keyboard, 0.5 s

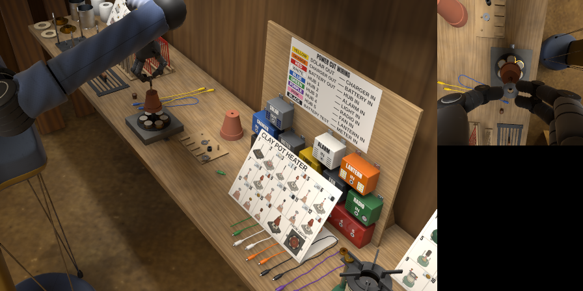R -279 1170 1903, 0 100 0, -82 0 -57, 19, tips 0 -23 159, 15 19 161, -15 19 160. Base. Camera 1439, 1 63 78, 100 -1 0

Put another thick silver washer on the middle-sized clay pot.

> f11 x15
